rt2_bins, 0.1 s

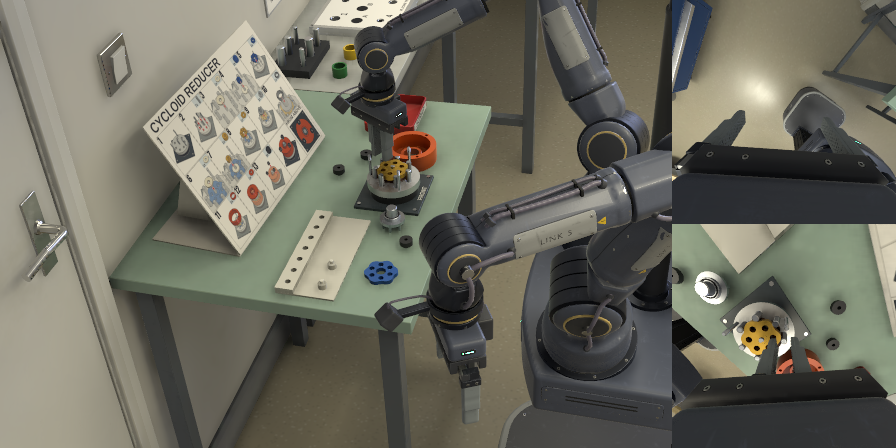R 498 -213 83, 0 0 -100, 86 -51 0, 19. L 202 461 200, 0 0 -100, 47 -88 0, 110. Base. Camera -10 1367 1186, 29 -74 -61, -95 -30 -9

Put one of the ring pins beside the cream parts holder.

0 128 128 126 128 128 128 211 128 128 128 128 128 128 0 128 128 128
